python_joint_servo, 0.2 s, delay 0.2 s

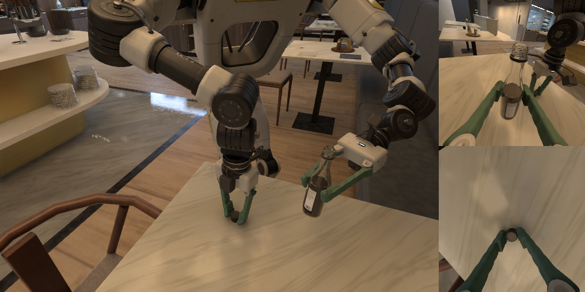R joints 107 34 -106 87 -67 -8 23, 566 -283 19, 0 0 -100, 87 50 0, 26. L joints 84 12 -71 63 -32 17 43, 670 -133 152, 15 -93 -34, -99 -16 0, 40. Torso joints 451. Camera 999 -478 538, -79 28 -54, 35 94 -2
right.servo_j([1.868, 0.590, -1.858, 1.511, -1.171, -0.132, 0.395])
right.gripper.move(0.026)
left.servo_j([1.466, 0.211, -1.239, 1.096, -0.554, 0.295, 0.754])
left.gripper.move(0.040)
torso.move(0.451)

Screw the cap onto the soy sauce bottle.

right.servo_j([1.936, 0.607, -1.863, 1.574, -1.211, -0.099, 0.241])
right.gripper.move(0.000)
left.servo_j([1.468, 0.205, -1.240, 1.098, -0.554, 0.286, 0.755])
left.gripper.move(0.031)
